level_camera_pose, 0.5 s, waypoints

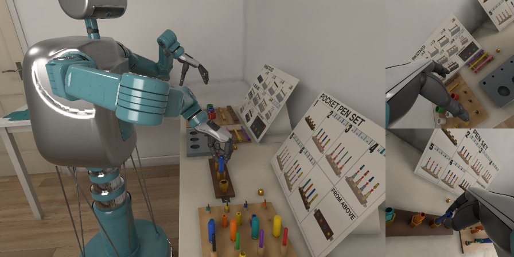R 63 412 685, 3 100 -1, 89 -3 -46, 1, tips 15 36 124, 15 61 125, 6 44 64. L -14 267 1148, 0 100 0, -100 0 -3, 96, tips 15 12 123, 21 -106 124, 4 -106 125. Base. Camera 492, -3 40 92, 100 7 0
R516603421503600499589497454001t500500500i500500500m500500500 L497567537500600500400500497096t500500500i500500500m500500500 B500500500

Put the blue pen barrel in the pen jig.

R516606421503600499589497454000t500507499i501492498m500501499
